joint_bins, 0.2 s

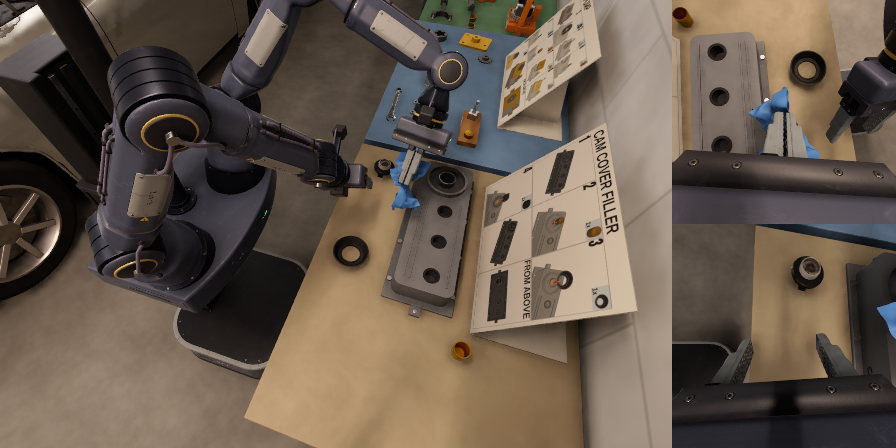R joints -43 43 -4 109 28 13 95, 387 159 76, 17 55 -82, 97 6 25, 74. L joints -5 34 -9 80 18 75 71, 511 139 163, -11 -54 -84, -98 20 0, 2. Torso joints 501. Base. Camera 524 -397 739, -17 53 -83, 95 31 0

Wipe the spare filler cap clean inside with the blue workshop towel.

128 150 132 97 148 135 149 172 128 128 128 128 128 128 128 0 128 128 128 128
